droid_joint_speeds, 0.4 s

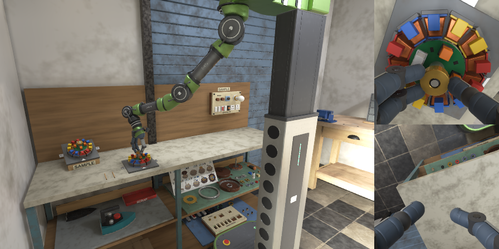R joints 43 -7 138 -35 -106 -137, 268 -477 319, 0 0 -100, 24 97 0, 66, tips 0 -21 146, 12 104 128, -12 21 147. L joints 45 35 41 -15 -110 -25, 427 604 89, 6 1 -100, -93 -36 -6, 21, tips 0 19 145, 12 -20 146, -12 -19 146. Torso joints 801. Base. Camera -700 905 519, 85 -48 -23, -49 -87 -1

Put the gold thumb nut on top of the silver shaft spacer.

[0.00, 0.00, 0.00, 0.00, 0.00, 0.00, 0.48, 0.000, 0.000, 0.000, 0.000, 0.000, 0.000, 0.000, 0.000, 0.000, -0.10, -0.41, 0.68, -0.64, 0.83, -1.88, 0.95, 0.000, 0.000, 0.000, 0.000, 0.000, 0.000, 0.000, 0.000, 0.000, 0.000, 0.000, 0.000, 0.000]
